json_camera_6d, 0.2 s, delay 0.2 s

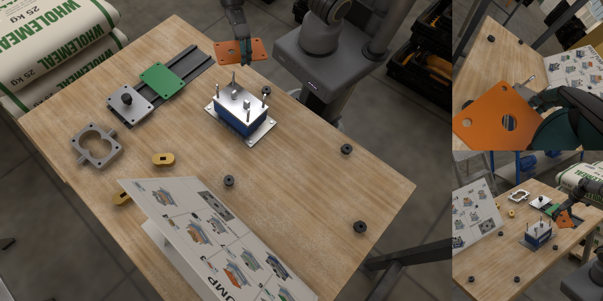R 44 -282 810, 2 46 89, 24 86 -45, 81, tips 11 -10 103, 20 87 104, 3 86 104. Base. Camera 1603, -2 -44 -90
{"arm": {"position": [0.044, -0.282, 0.810], "rotation": [0.971, -0.221, 0.090, 0.238, 0.858, -0.454], "gripper": 0.081, "thumb": [0.011, -0.010, 0.103], "index": [0.020, 0.087, 0.104], "middle": [0.003, 0.086, 0.104]}, "base": [0.000, 0.000, 0.000]}

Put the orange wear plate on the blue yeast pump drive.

{"arm": {"position": [0.043, -0.246, 0.791], "rotation": [0.995, 0.074, -0.063, -0.095, 0.885, -0.457], "gripper": 0.070, "thumb": [0.011, 0.002, 0.106], "index": [0.019, 0.080, 0.106], "middle": [0.003, 0.080, 0.105]}, "base": [0.000, 0.000, 0.000]}
